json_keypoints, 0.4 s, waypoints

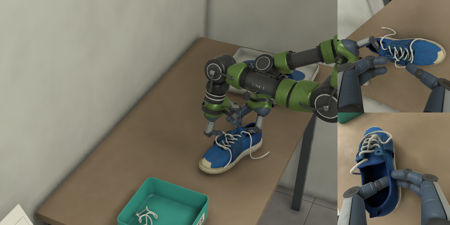R 484 13 53, 37 56 -74, 83 -56 -1, 0, tips 0 -11 128, 12 4 128, -12 10 132. L 496 102 132, -20 -42 -88, 38 80 -47, 36, tips 0 33 132, 12 -21 131, -12 -20 131. Base. Camera 23 1438 1213, 37 -72 -59, -89 -45 -1
{"right": {"points": [440.0, -54.1, 142.7, 475.8, 18.5, 53.4, 492.7, 7.0, 53.3], "thumb": [0.0, -10.6, 127.6], "index": [11.5, 3.7, 128.2], "middle": [-11.5, 10.2, 131.9]}, "left": {"points": [520.4, 152.9, 237.8, 507.0, 124.8, 118.6, 485.6, 80.0, 144.7], "thumb": [0.0, 32.8, 132.1], "index": [11.5, -20.5, 130.6], "middle": [-11.5, -20.3, 130.6]}, "base": [0.0, 0.0, 0.000]}

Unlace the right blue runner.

{"right": {"points": [437.1, -52.0, 136.2, 474.4, 20.0, 47.3, 490.9, 8.8, 47.4], "thumb": [0.0, 4.3, 117.7], "index": [11.5, -4.6, 123.6], "middle": [-11.5, -6.0, 122.5]}, "left": {"points": [520.5, 153.7, 237.1, 505.1, 121.4, 120.3, 487.6, 84.9, 141.7], "thumb": [0.0, 22.9, 129.4], "index": [11.5, -18.7, 130.5], "middle": [-11.5, -19.3, 130.5]}}
